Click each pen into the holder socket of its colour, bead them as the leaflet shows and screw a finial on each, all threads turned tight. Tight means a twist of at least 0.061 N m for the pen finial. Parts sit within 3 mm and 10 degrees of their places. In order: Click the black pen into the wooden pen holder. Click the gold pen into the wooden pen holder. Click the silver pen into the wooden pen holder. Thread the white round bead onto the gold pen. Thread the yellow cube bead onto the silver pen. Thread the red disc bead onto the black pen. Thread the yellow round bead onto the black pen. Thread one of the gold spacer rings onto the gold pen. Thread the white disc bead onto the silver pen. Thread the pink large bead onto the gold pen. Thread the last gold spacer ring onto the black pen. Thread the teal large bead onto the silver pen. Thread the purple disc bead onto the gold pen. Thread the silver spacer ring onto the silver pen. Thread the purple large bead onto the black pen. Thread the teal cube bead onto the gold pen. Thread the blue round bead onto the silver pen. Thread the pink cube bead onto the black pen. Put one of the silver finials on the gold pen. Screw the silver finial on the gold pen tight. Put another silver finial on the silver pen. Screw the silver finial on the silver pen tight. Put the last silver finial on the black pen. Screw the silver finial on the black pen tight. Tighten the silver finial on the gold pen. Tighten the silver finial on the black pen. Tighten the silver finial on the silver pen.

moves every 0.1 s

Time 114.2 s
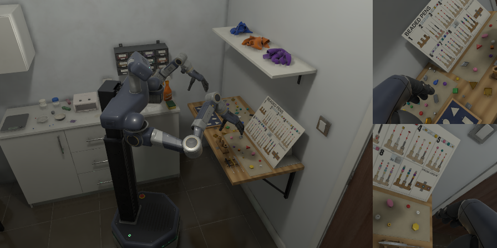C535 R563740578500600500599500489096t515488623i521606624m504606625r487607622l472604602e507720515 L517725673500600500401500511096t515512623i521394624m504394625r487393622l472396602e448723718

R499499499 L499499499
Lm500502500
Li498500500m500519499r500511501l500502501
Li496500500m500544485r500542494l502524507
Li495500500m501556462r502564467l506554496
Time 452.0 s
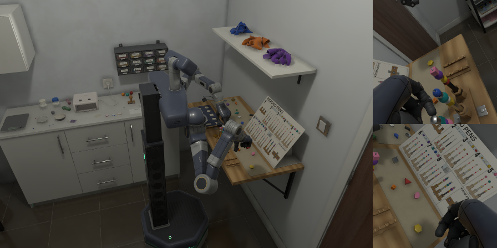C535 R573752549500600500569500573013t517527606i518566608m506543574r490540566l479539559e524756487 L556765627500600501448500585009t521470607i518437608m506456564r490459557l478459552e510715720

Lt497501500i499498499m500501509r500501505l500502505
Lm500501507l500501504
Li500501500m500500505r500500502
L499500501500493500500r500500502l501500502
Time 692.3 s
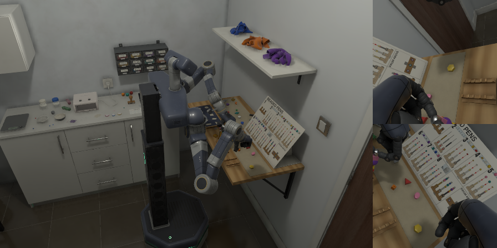C535 R573752549500600500569500573013t517527606i518566608m506543574r490540566l479539559e524756487 L563765605500600500419500559000t522464606i518442608m507455563r490458556l478458551e535698697

hold
Le499497500
L499500500
hold
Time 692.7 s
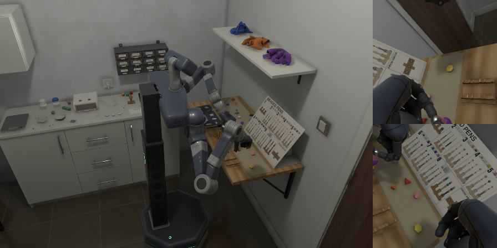C535 R573752549500600500569500573013t517527606i518566608m506543574r490540566l479539559e524756487 L563765604500600500419500559000t522464606i518442608m507455563r490457556l478458551e535697697

L499500500500502500500
L499501500500514500500t495485491e494499505
L499501500500527500500
L500500500500531500500
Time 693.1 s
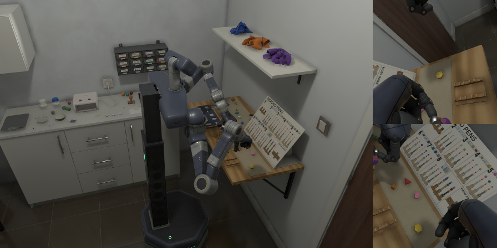C535 R573752549500600500569500573013t517527606i518566608m506543574r490540566l479539559e524756487 L563765604500600500437499578000t521464606i518442608m507455563r490457556l478458551e533698700

L500500500499521499500e497513508
L500500501
hold
hold
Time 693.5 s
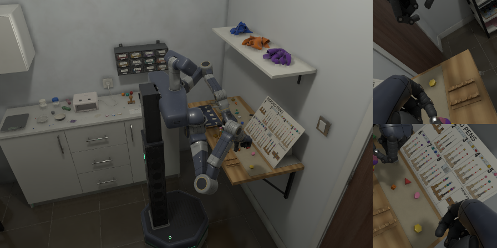C535 R573752549500600500569500573013t517527606i518566608m506543574r490540566l479539559e524756487 L563765604501600500447501585000t521464606i518442608m507455563r490457556l478458551e532701702

Lt497492496i502510495
Lt501500500i500501500
Lt500502500i500499500
Lt500503500i500497500
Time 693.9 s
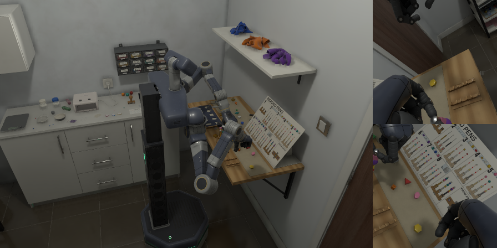C535 R573752549500600500569500573013t517527606i518566608m506543574r490540566l479539559e524756487 L563765604501600500447501585002t522466606i518441608m507455563r490457556l478458551e532701702

Lt499504500i500496500
Lt499504501i499496500
Lt499502500i499496500m500500501r500500501l500500501
Lt498501500m500501505r500502503l500502503
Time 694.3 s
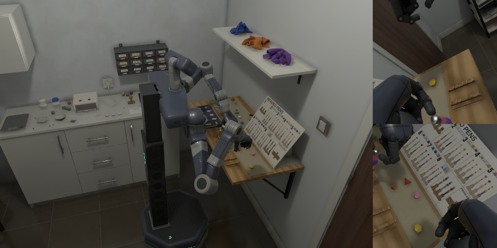C535 R573752549500600500569500573013t517527606i518566608m506543574r490540566l479539559e524756487 L563765604501600500447501585008t521469607i518437608m507455563r490457557l478458551e532701702

Lt497500499i500499499m500502507r501503504l501503505
Lm500501507r500502506l501501503
Ll501500502
Lt498501500l500500502
